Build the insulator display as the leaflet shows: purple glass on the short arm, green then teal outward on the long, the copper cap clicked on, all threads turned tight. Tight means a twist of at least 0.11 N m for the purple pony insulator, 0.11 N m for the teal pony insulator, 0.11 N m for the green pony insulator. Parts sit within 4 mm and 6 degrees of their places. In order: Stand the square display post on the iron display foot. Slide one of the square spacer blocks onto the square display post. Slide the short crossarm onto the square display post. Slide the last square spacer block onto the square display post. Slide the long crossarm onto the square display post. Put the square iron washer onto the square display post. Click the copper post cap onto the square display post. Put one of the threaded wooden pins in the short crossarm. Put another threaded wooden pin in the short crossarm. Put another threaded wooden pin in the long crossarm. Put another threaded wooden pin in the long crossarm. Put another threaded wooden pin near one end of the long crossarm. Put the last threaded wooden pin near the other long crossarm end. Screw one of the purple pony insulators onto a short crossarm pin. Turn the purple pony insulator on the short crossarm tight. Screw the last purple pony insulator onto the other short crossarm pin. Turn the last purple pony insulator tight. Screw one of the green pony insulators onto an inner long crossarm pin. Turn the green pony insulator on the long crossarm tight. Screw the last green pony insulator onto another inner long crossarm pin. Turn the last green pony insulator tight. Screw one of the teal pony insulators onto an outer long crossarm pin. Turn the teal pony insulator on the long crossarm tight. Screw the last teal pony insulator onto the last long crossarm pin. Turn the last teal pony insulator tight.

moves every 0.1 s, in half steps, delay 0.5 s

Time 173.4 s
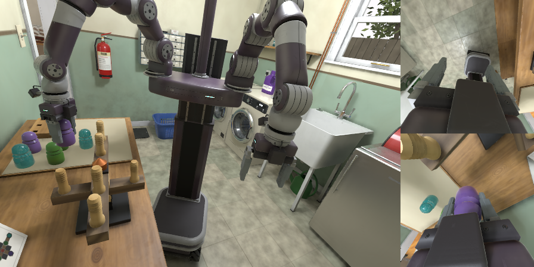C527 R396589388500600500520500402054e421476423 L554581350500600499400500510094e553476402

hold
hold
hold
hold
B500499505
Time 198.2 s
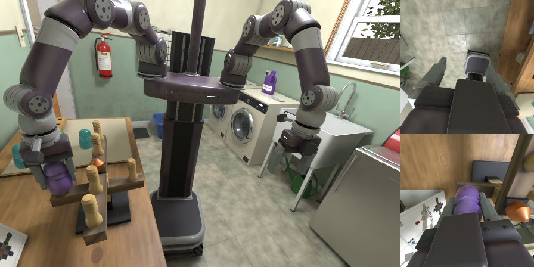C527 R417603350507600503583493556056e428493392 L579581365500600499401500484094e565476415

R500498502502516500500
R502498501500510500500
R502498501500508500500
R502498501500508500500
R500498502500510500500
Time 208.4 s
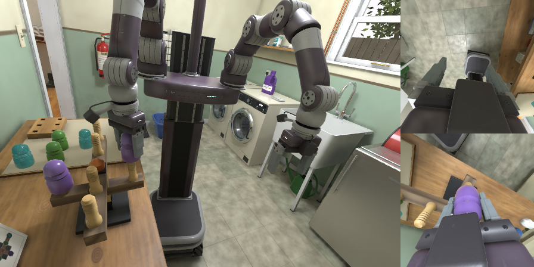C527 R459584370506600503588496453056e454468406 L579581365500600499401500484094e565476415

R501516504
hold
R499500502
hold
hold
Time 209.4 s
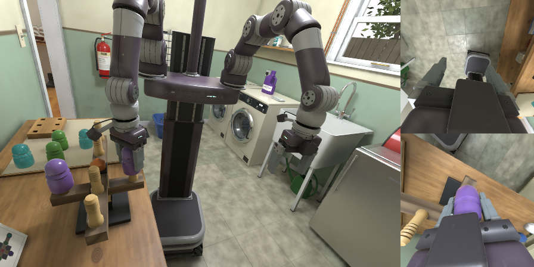C527 R460595368506600503588496453056e455476400 L579581365500600499401500484094e565476415

R499498502500528502500
R499498502503558503500
R499500504505584503500
R499500504505602503500
R500500506505608505500
R500500506505610505500
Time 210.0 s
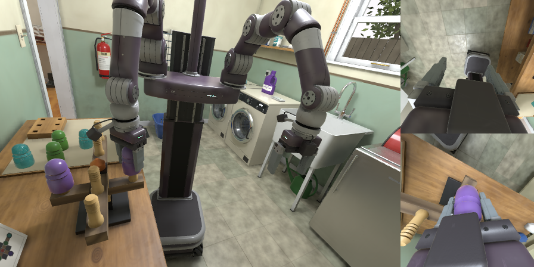C527 R460595369505600502586497449056e455476399 L579581365500600499401500484094e565477415

R501500506505610503500
R501500504505610503500
R501500504505610503500
R501500506503610503500
R503500505503610503500
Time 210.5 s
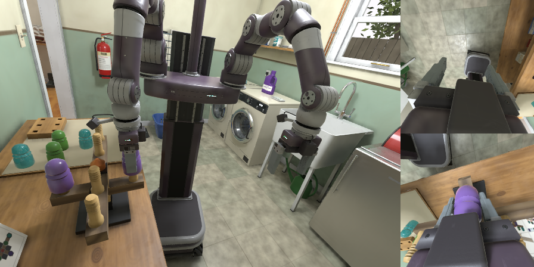C527 R460596369504600502504501400056e456475399 L579581365500600499401500484094e565476415

R503500503502610501500
R503500503500608502500
R503500503500610502500
R503500503500612502500
R501500504500612502500
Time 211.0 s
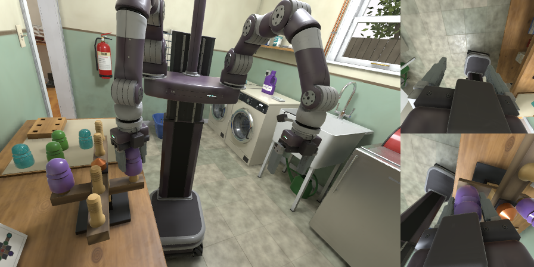C527 R461596370502600501420502440056e457475398 L579581365500600499401500484094e565476415

R501500504500610500500
R501500504500608500500
R501500504500610502500
R500500502500612502500
R500500502500612500500
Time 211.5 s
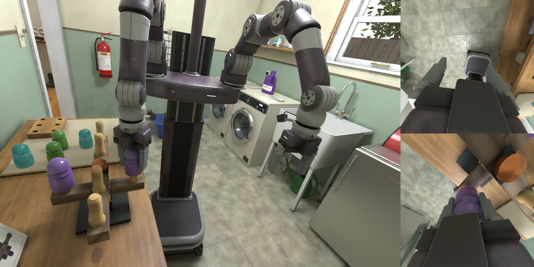C527 R461597370500600500414500551056e459475398 L579581365500600499401500484094e565476415

R500500502500610500500
R500500502500610500500
R499500502500608500500
R499500502500610500500
R499500502500606500500
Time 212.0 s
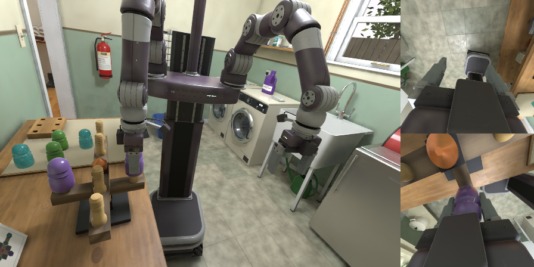C527 R462598370500600500503500600056e459476398 L579581365500600499401500484094e565476415

R499500502500574500500
R499498502500534502500
R499498502500518502500
R500498502500514500500
R500496498500514500500
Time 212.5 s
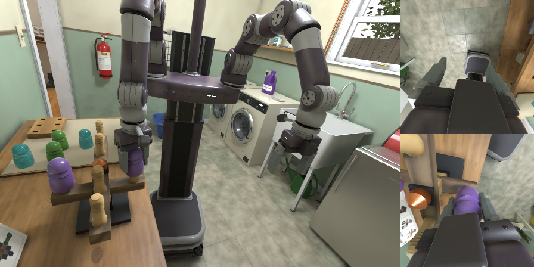C527 R462598370500600500584500555056e459476397 L579581365500600499401500484094e565476415

R498500500500514500520
R499502502500508498500
hold
hold
hold
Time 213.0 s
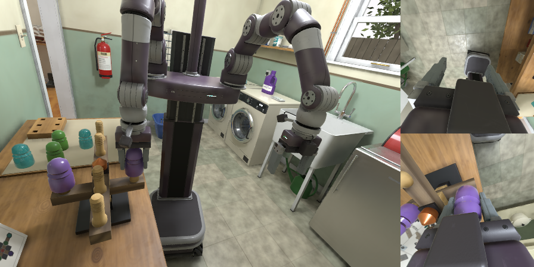C527 R462598370500600500597500525056e459476397 L579581365500600499401500484094e565476415

hold
hold
R499498502500468500500
R499498502500432500500
R499498502498410500500
R499498502498394500500
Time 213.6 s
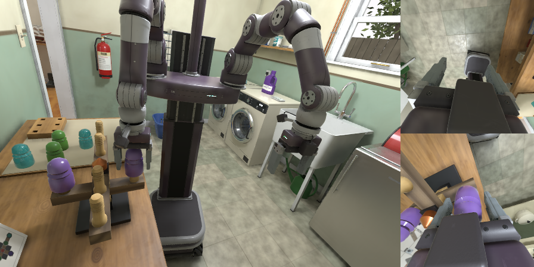C527 R462598370501600500598500522076e459476397 L579581365500600499401500484094e565476415

R499498504499388502500
R499498504498388500500
R499498502500386500500
R499498502500386502500
R500498502500388500500
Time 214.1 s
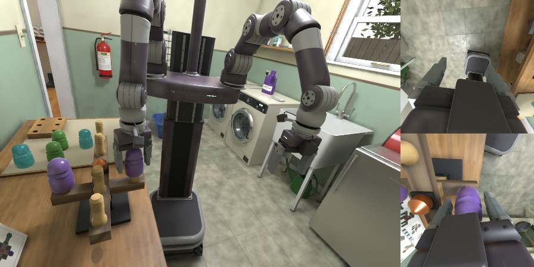C527 R461598370500600500555500584076e459476397 L579581365500600499401500484094e565476415

R500498502500388500500
R499500502500388500500
R499500502500388500500
R500498500500388502500
R500498500500386502500
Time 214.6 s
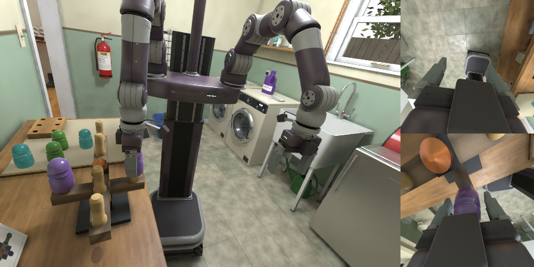C527 R461598370500600499460501592076e459476398 L579581365500600499401500484094e565476415

R500498502500386500500
R499498502500386500490
R499498502500388500500
R499498502500386500500
R499498502498388500500
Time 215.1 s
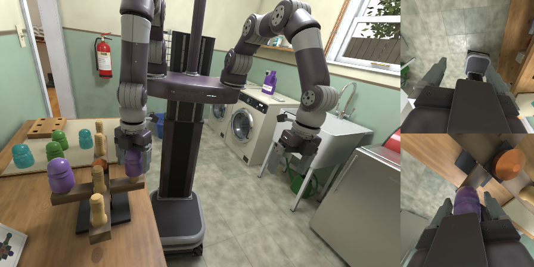C527 R461598370500600500400500495076e459476398 L579581365500600499401500484094e565476415

R500498502498392500500
R500498502500416502500
R500498502500446502460
R499500502500474500460
R499500502500492500460
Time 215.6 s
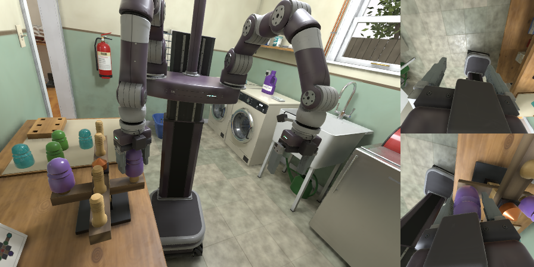C527 R461598370500600499458499409066e459476398 L579581365500600499401500484094e565476415

R499498502500500500490
R499500502500506500490
R499500502500532500490
R499500502500562500500
R500500502500586500500
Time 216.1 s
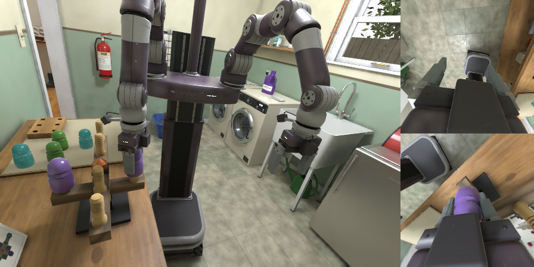C527 R461598370500600500493500400055e459476398 L579581365500600499401500484094e565476415

R500500502500602500500
R499500502500610498500
R499500502500610498500
R500500502500610500500
R500500502500610500500
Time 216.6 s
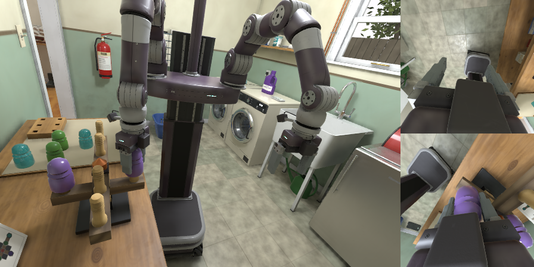C527 R461598370499600500443499418055e459476398 L579581365500600499401500484094e565476415

R499500502500610498500
R499500502500610498500
R500500502500610500500
R500500502500610500500
R499500502500610498500
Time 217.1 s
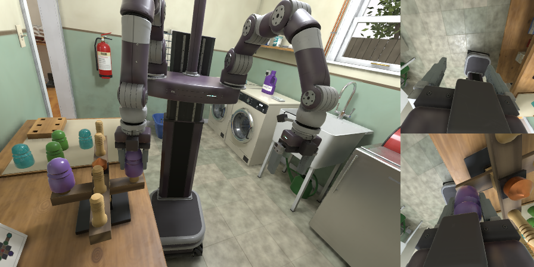C527 R461598370499600500400499500055e459477398 L579581365500600499401500484094e565476415

R499500502500610498500
R500500502500610500500
R500500502500610500500
R499500502500610500500
R499500502500610500500
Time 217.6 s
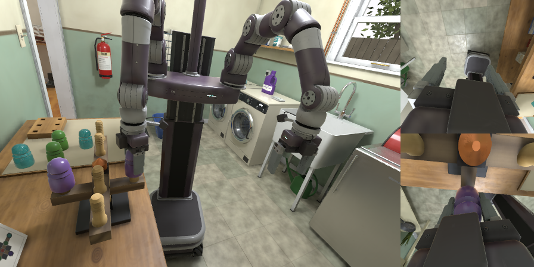C527 R461599370500600500462500593055e459477398 L579581365500600499401500484094e565476415

R499500502500610500500
R500500502500604500500
R500500502500582500500
R501500504500554500514
R499498504500526500500
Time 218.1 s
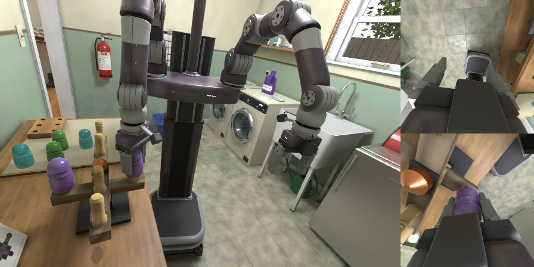C527 R461599370500600500554500584055e459477397 L579581365500600499401500484094e565476415

R499498502
hold
hold
hold
hold
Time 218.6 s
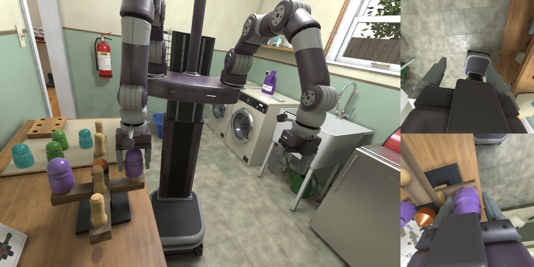C527 R461599370500600500594500533069e459477397 L579581365500600499401500484094e565476415

R500498502
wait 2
R499498502498470500500
R499498502498434500500
R499498502500410500500
R499498502500396500500
R498498500500390500500
R498498500500386500500
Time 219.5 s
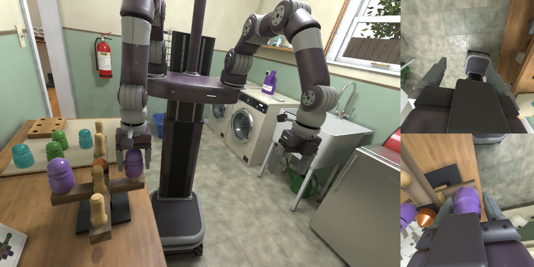C527 R461599370500600499587501549069e459477398 L579581365500600499401500484094e565476415

R499498502500386500500
R500498502500386500500
R500498502500388500500
R499498502500388500500
R499498502500386500500
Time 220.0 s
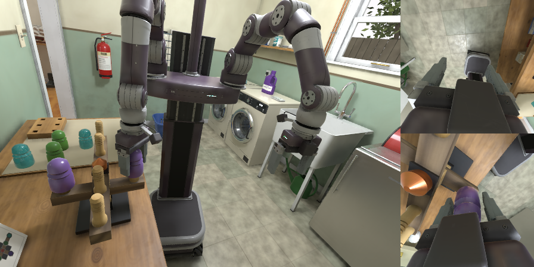C527 R461599370500600500503500600069e459477398 L579581365500600499401500484094e565476415

R500498502500386500500
R500498502498386500500
R499498502498386500500
R499498502500386502500e502500491 Le500504498
R499500502500386502497
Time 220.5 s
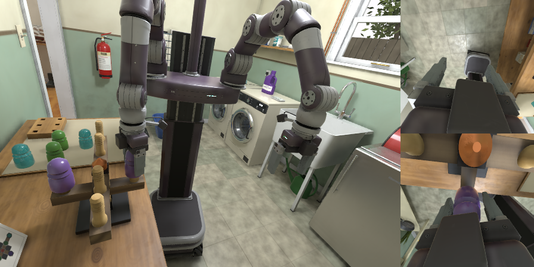C527 R461599370500600500418500558069e459477398 L579581365500600499401500484094e565476415

R500500502500388500500
R500498502500388500500
R499498502498388500500
R499498502498392500500
R500498502500416500500
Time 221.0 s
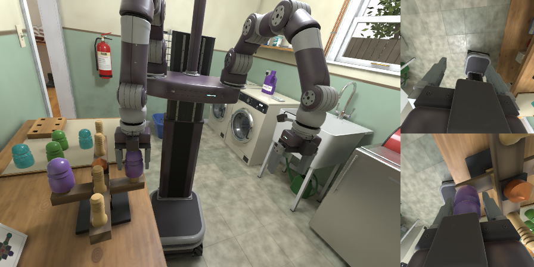C527 R461599370500600500418500443066e459477397 L579581365500600499401500484094e564477415

R500498502500446500460
R499498502500472500460
R499500502500492500460
R499500502500500500490
R499498502500506500490
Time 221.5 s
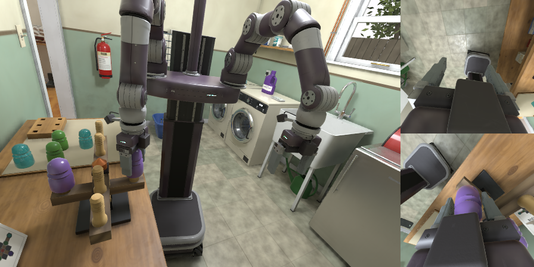C527 R461599370500600500491500400066e459477397 L579581365500600499401500484094e564477415

R499500502500532500490
R499500502500564500500
R499500502500588500500
R500500502500604500500
R500500502500610500500
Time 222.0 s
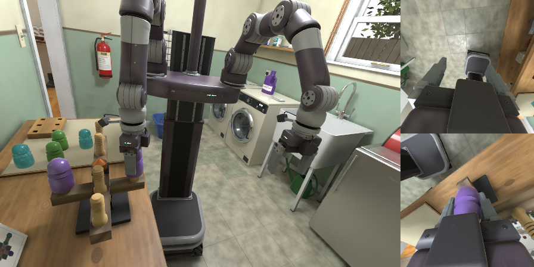C527 R461599370500600500503500400055e459477397 L579581365500600499401500484094e564477415

R500500502500614500500
R499500502500614498500
R499500502500612498500
R500500502502614500500
R500500502502612500500
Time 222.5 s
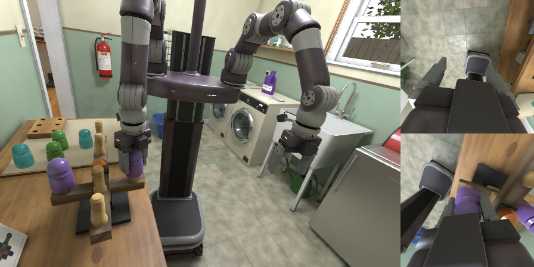C527 R461599370500600499419499441055e459477397 L579581365500600499401500484094e564477415

R499500502500614498500
R499500502500612498500
R500500502500612500500
R500500502500612500500
R499500502500612498500
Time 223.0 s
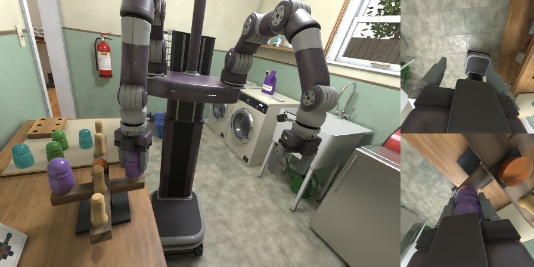C527 R461599370500600500411500545055e459477397 L579581365500600499401500484094e564477415

R499500502500614498500
R500500502500614500500
R500500502500612500500
R499500502500612500500
R499500502500608500500
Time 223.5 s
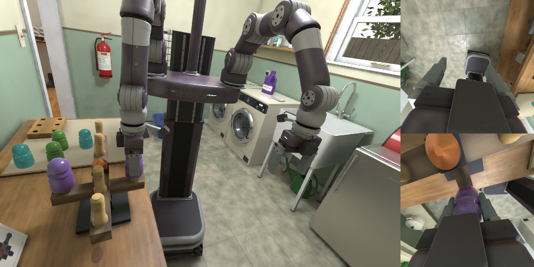C527 R461600370500600500488500599055e459477397 L579581365500600499401500484094e564477415

R500500502500584500500
R500500502500554500514
R499498502500528500500
hold
R500498502
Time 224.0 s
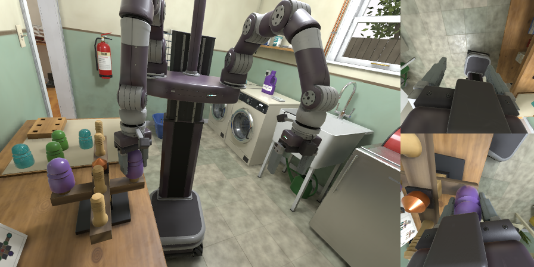C527 R461600370500600500582500557055e459478397 L579581365500600499401500484094e564477415

hold
hold
hold
R499498502500470500500
R499500502500438500500
R499500502498416500500
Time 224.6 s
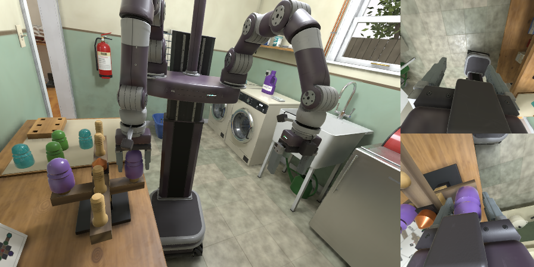C527 R461600370500600500594500534069e459478397 L579581365500600499401500484094e564477415

R499498502498400500500
R499498502500396500500
R499498502500396500500
R498498500500394500500
R500498502500392502500
R500500502500394502500
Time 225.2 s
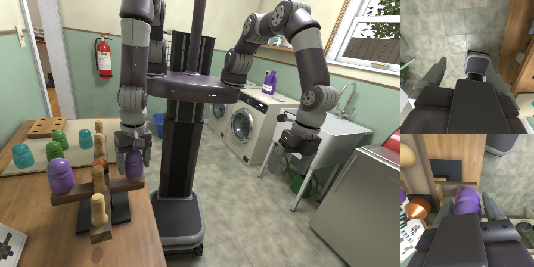C527 R461600371500600499557501582069e459478397 L579581365500600499401500484094e564477415

R500500502500394500500
R499498502500394500500
R499498502500394500500
R499498502500394500500
R499498502500394500500
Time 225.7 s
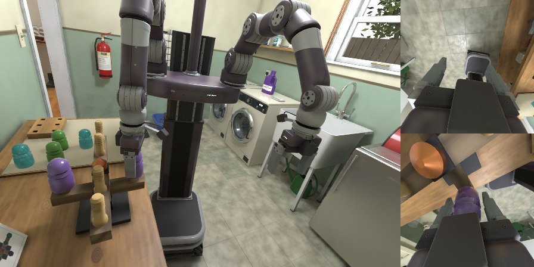C527 R461600371499600499460500592069e459478397 L579581365500600499401500484094e564477415

R500498502500394502500
R500498500500394502500
R500498502500396500500
R499498502500396500500
R499500502500394500500
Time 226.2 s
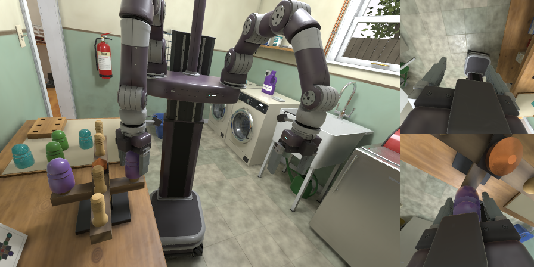C527 R461600371500600499401500512069e459478397 L579581365500600499401500484094e564477415

R500500502500394500500
R500498502498396500500
R498498500498394500497
R499498502500394502500
R499498502500394502500
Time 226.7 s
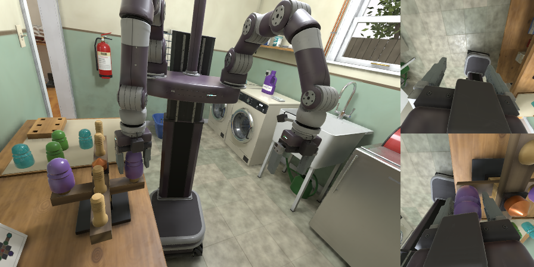C527 R461600371500600500438500421069e459478397 L579581365500600499401500484094e564477415

R500498502500394500500
R500498502500400500500
R500498502498422500500
R498498500498448500460
R499498502500474500460
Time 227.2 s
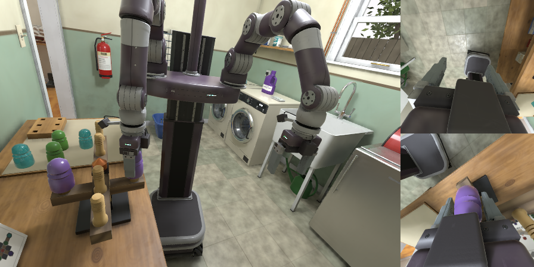C527 R461600371500600500526500403066e459478397 L579581365500600499401500484094e564477415

R499500502500494500490
R499500502500500500490
R499498502500500500490
hold
hold
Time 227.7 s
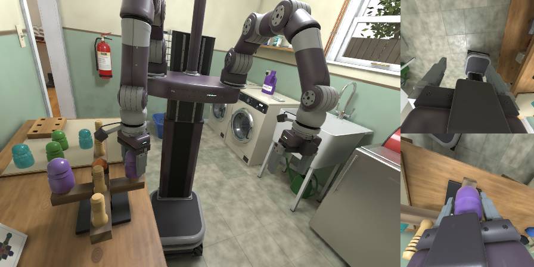C527 R461600370499600499584500445055e459478397 L579581365500600499401500484094e564477415

R500500502500532500500
R500500502500566500500
R500500502500588498500
R500500502500604498500
R500500502500612498500
R500500502500612498500
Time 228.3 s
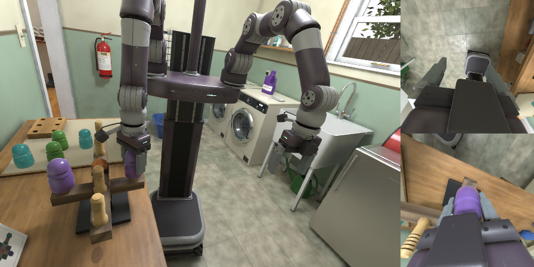C527 R461600370499600499578500438055e459478397 L579581365500600499401500484094e564477415

R500500502500610498500
R500500502500610498500
R500500502500612498500
R500500502500612498500
R500500502500610500500
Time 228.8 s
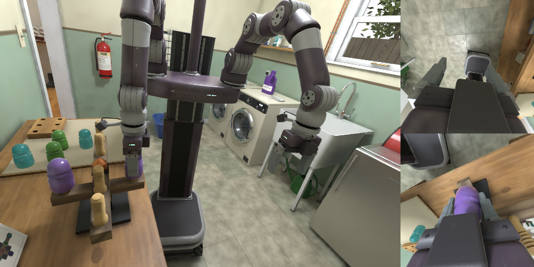C527 R461600371500600499502499400055e459478397 L579581365500600499401500484094e564477415

R500500502500610500500
R500500502500610498500
R500500502500614498500
R500500502500612498500
R500500502500612498500
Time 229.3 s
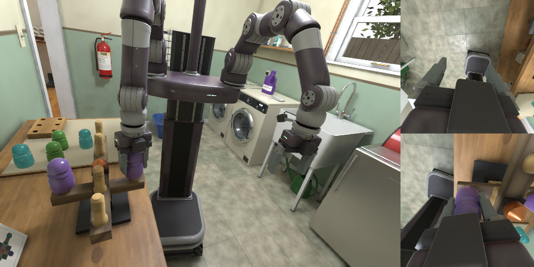C527 R461601371499600499408499461055e459478397 L579581365500600499401500484094e564477415

R500500502500610498500
R500500502500610500500
R500500502500612500500
R500500502498608499500
R500500502498584499500
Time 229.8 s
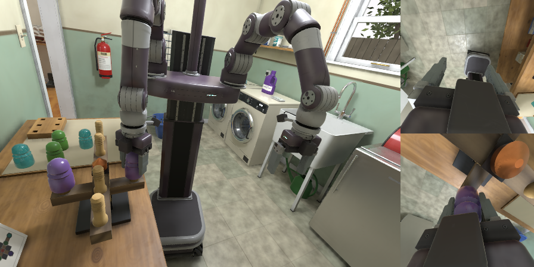C527 R461601370500600500416500555055e459479397 L579581365500600499401500484094e564477415

R500498502500556500500
R500498502500536500500
R500500502500526500500
R500498502500522500500
R500498502500522498500
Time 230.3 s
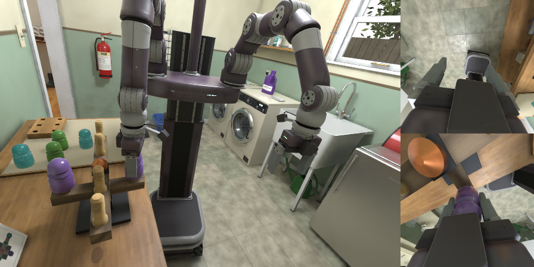C527 R461601370500600499505501600055e459479397 L579581365500600499401500484094e564477415

R500498502500522498500
R500498502500522500500
R500500502500522500500
R500498502500522500500
R499498504500518500500
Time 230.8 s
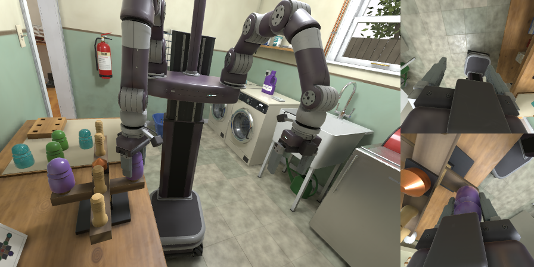C527 R461601370499600500535501594055e459479397 L579581365500600499401500484094e564477415

R499498504500512500500
R499498504500508500500
R499498502500508500500
R500498502500508500500
R500498502500508500500
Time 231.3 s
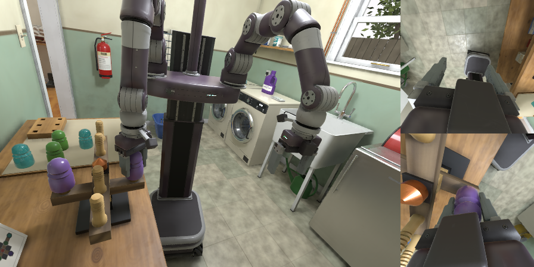C527 R461601370500600499555501584055e459479397 L579581365500600499401500484094e564477415

R499498502500500500500
hold
hold
hold
hold
